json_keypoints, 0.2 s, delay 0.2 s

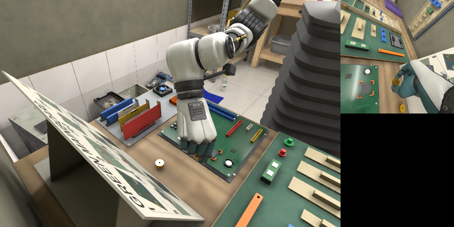R 524 -354 64, 0 -1 -100, 81 59 -1, 7, tips 15 32 124, 15 63 125, 7 45 62, -10 42 56, -22 42 51. Base. Camera 848 -298 441, -72 -29 -62, -38 92 1
{"arm": {"points": [524.1, -352.5, 184.1, 513.5, -361.7, 64.1, 534.8, -346.0, 64.0], "thumb": [15.0, 32.4, 124.2], "index": [15.2, 63.2, 125.3], "middle": [6.7, 44.7, 62.4], "ring": [-9.9, 42.2, 56.0], "little": [-21.8, 42.0, 51.0]}, "base": [0.0, 0.0, 0.000]}

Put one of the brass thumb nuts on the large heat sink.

{"arm": {"points": [493.3, -379.6, 184.1, 488.0, -389.0, 64.2, 499.5, -372.7, 64.1], "thumb": [17.0, 50.3, 118.3], "index": [18.6, 45.7, 119.6], "middle": [6.7, 44.8, 62.3], "ring": [-10.4, 41.7, 56.5], "little": [-21.5, 42.0, 51.0]}}
